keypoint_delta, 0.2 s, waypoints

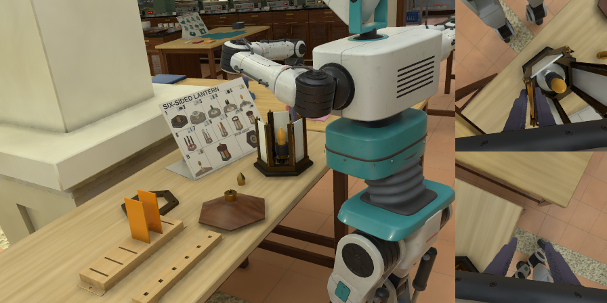R 458 529 1592, 0 100 0, 95 0 -32, 62. L 193 525 1479, 0 100 0, -94 1 -35, 18. Base. Camera 1502, -4 38 92, 99 11 0

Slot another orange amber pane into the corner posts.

R500500500 L500494500 B500500500
